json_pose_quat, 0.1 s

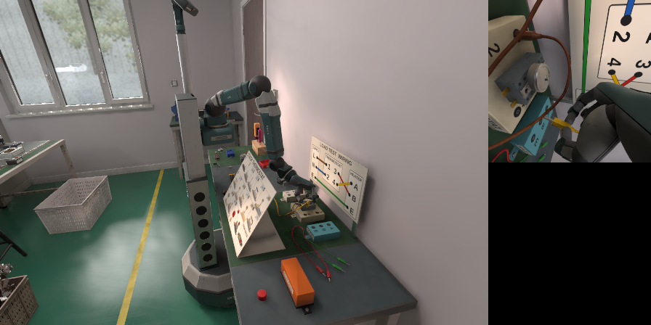R 334 -547 906, -18 -74 -65, 94 -31 10, 0, tips 19 34 106, 21 54 108, 7 45 63. Base. Camera -171 -1275 1491, 26 88 -40, 95 -30 -4
{"arm": {"position": [0.334, -0.547, 0.906], "rotation": [0.280, 0.748, 0.514, -0.313], "gripper": 0.000, "thumb": [0.019, 0.034, 0.106], "index": [0.021, 0.054, 0.108], "middle": [0.007, 0.045, 0.063]}, "base": [0.000, 0.000, 0.000]}

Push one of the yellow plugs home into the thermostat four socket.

{"arm": {"position": [0.333, -0.545, 0.888], "rotation": [0.280, 0.750, 0.513, -0.312], "thumb": [0.017, 0.034, 0.105], "index": [0.020, 0.049, 0.105], "middle": [0.007, 0.045, 0.062]}}
